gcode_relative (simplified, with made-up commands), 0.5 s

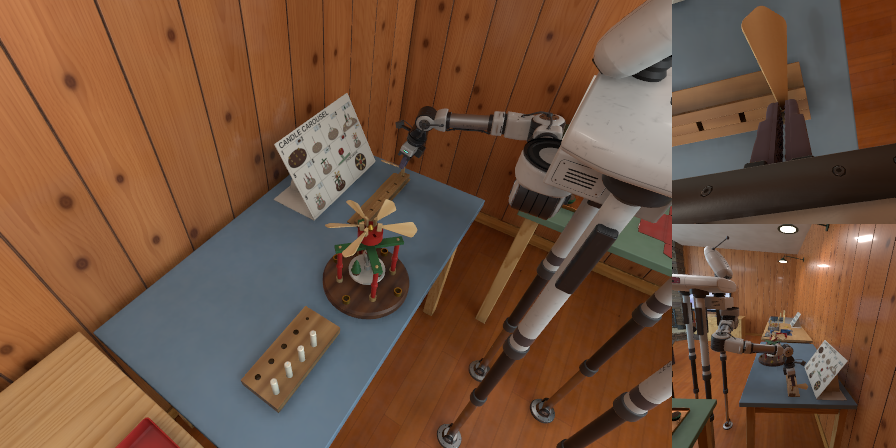R 711 -295 79, 26 0 -97, 0 -100 0, 5. Base. Camera 228 832 990, 40 -57 -72, -81 -58 0

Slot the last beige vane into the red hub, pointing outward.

G91 G1 X0.1 Y0.1 Z14.4 A0.0 B0.0 C0.0 S0.0
